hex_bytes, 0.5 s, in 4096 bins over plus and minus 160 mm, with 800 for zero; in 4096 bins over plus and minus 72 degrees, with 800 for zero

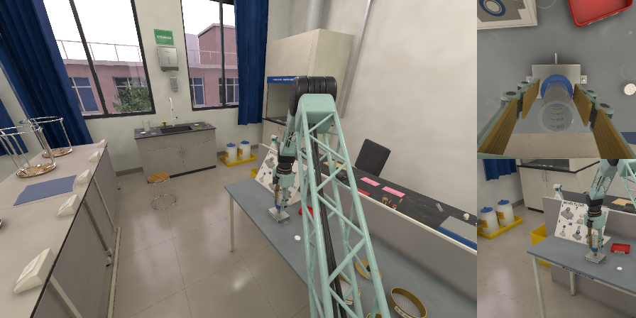R 267 727 899, 0 100 0, 33 0 -94, 70. Camera 829, 0 41 91, 100 0 0

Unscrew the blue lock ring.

7FE7FF8008017FDCF09AA
